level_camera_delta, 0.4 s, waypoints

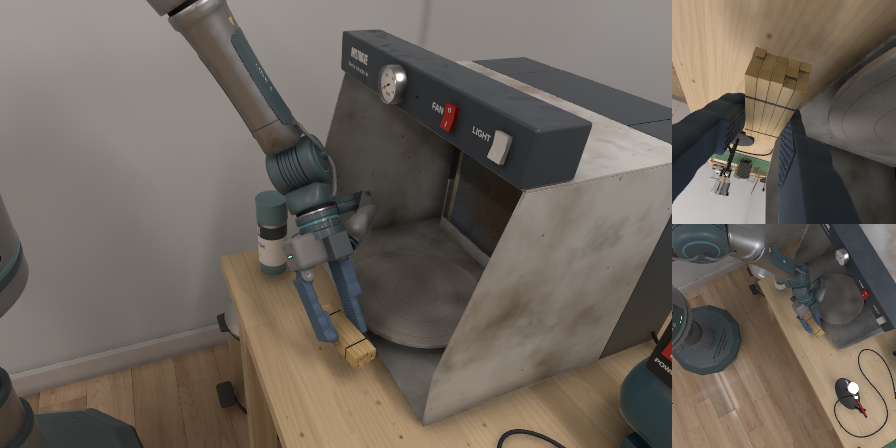R 47 497 497, 36 75 -55, 83 1 55, 34. Camera 554, 2 54 84, 100 -4 0

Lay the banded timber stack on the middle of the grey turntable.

R562482568500463500490
